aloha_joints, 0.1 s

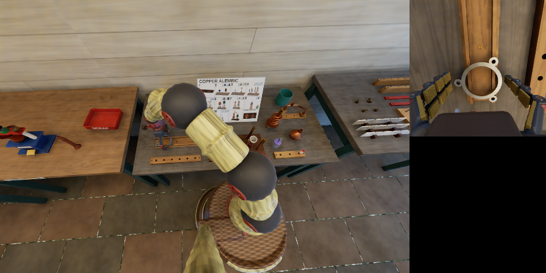R joints -43 28 33 81 0 37 133, 481 422 18, 1 0 -100, -100 0 -1, 122. Torso joints 120. Base. Camera 41 193 871, 47 -3 -88, -6 -100 0
[-0.752, 0.494, 0.573, 1.411, -0.002, 0.651, 2.322, 0.92, 0.120, 0.000, 0.000, 0.000]

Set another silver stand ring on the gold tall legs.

[-0.753, 0.493, 0.572, 1.411, -0.002, 0.654, 2.322, 0.76, 0.120, 0.000, 0.000, 0.000]
